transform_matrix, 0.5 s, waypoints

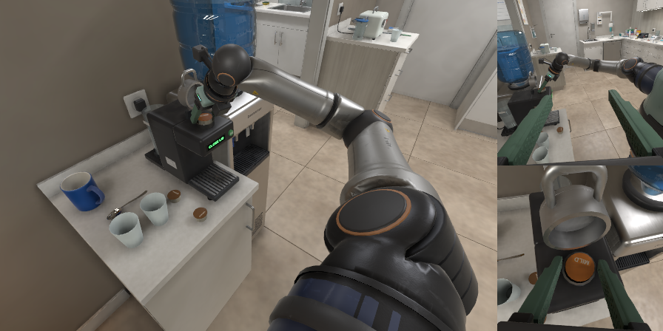R 511 -434 1062, 63 -21 -74, -32 -95 0, 50. L 370 79 1293, -20 -97 -16, -98 20 1, 80. Camera 91 -67 1371, 45 -60 -66, -80 -60 0
right matrix: 0.707 -0.317 0.632 0.511 -0.234 -0.948 -0.215 -0.434 0.668 0.004 -0.744 1.062; gripper: 0.050
left matrix: -0.027 -0.980 -0.199 0.370 -0.163 0.201 -0.966 0.079 0.986 0.007 -0.165 1.293; gripper: 0.080

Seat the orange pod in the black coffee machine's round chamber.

right matrix: 0.708 -0.317 0.631 0.464 -0.234 -0.948 -0.215 -0.417 0.667 0.004 -0.745 1.091; gripper: 0.075
left matrix: -0.027 -0.980 -0.199 0.370 -0.163 0.201 -0.966 0.079 0.986 0.006 -0.165 1.293
